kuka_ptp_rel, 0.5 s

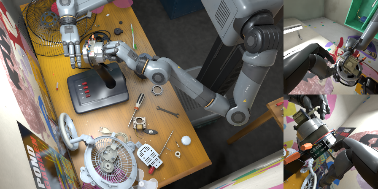R joints 56 22 -25 35 -63 69 85, 709 -17 378, 18 61 -77, 8 77 63, 96, tips 17 -14 121, 29 103 124, 6 106 125, -13 40 66. L joints 15 38 -31 122 9 -16 14, 595 41 457, 77 -41 -49, -23 54 -81, 4, tips 17 -32 123, 25 -61 125, 6 -44 75, -13 -40 66. Torso joints 770. Base. Camera 675 587 1384, -16 -35 -93, -94 33 4

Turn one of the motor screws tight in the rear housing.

R: PTP_REL {A1 -0.11, A2 0.17, A3 0.05, A4 -0.13, A5 0.10, A6 0.24, A7 -0.22}
R: SET_thumb({thumb_x -0.1, thumb_y 1.1, thumb_z 1.0})
R: SET_index({index_x -0.1, index_y -0.6, index_z 1.0})
L: GRIP(3.7)
